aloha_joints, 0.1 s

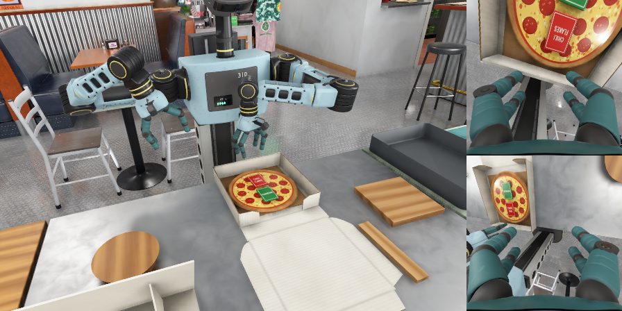R joints 75 87 -44 127 -57 100 -42, 326 -266 257, 0 34 -94, 0 -94 -34, 82, tips 18 -49 131, 19 49 131, -19 49 131, -19 -49 131. L joints 82 19 -84 133 -93 98 41, 244 10 107, -1 0 -100, 31 -95 0, 65, tips 19 40 131, 19 -40 131, -19 -40 131, -19 41 131. Torso joints 633. Base. Camera 1126 -334 622, -83 26 -50, 33 94 -5
[1.434, 0.331, -1.458, 2.319, -1.616, 1.708, 0.722, 0.58, 0.019, 0.040, 0.131, 0.019, -0.040, 0.131, -0.019, -0.040, 0.131, -0.019, 0.041, 0.131, 1.302, 1.524, -0.773, 2.217, -0.992, 1.742, -0.741, 0.74, 0.018, -0.049, 0.131, 0.019, 0.049, 0.131, -0.019, 0.049, 0.131, -0.019, -0.049, 0.131, 0.633, 0.000, 0.000, 0.000]

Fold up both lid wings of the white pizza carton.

[1.440, 0.297, -1.472, 2.284, -1.646, 1.702, 0.692, 0.58, 0.019, 0.040, 0.131, 0.019, -0.040, 0.131, -0.019, -0.041, 0.131, -0.019, 0.041, 0.131, 1.278, 1.480, -0.795, 2.187, -1.042, 1.708, -0.754, 0.73, 0.018, -0.049, 0.131, 0.019, 0.050, 0.131, -0.019, 0.049, 0.131, -0.019, -0.047, 0.131, 0.632, 0.000, 0.000, 0.000]
